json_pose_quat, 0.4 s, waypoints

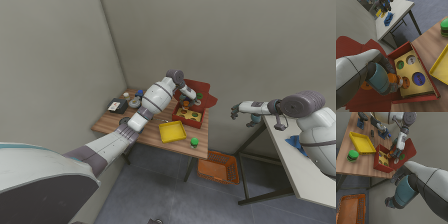R 662 -201 205, 22 -12 -97, 47 88 0, 56, tips 22 20 153, 30 96 155, 6 97 154. L 779 138 120, 20 15 -97, -25 96 9, 36, tips 21 -29 153, 30 -82 154, 5 -88 155. Base. Head 22 46. Camera 140 29 681, 65 26 -72, 37 -93 0
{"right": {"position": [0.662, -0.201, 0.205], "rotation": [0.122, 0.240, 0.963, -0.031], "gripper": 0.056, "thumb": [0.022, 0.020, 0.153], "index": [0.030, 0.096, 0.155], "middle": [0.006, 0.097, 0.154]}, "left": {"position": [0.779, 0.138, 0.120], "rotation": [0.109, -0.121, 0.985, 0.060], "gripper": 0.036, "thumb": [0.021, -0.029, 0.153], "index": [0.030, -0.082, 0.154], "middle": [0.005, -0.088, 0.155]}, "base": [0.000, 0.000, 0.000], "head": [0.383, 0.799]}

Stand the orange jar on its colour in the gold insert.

{"right": {"position": [0.661, -0.200, 0.206], "rotation": [0.123, 0.240, 0.963, -0.030], "index": [0.030, 0.097, 0.155]}, "left": {"position": [0.778, 0.138, 0.111], "rotation": [0.113, -0.123, 0.984, 0.058], "gripper": 0.021, "thumb": [0.022, -0.045, 0.149], "index": [0.029, -0.074, 0.152], "middle": [0.006, -0.078, 0.152]}}
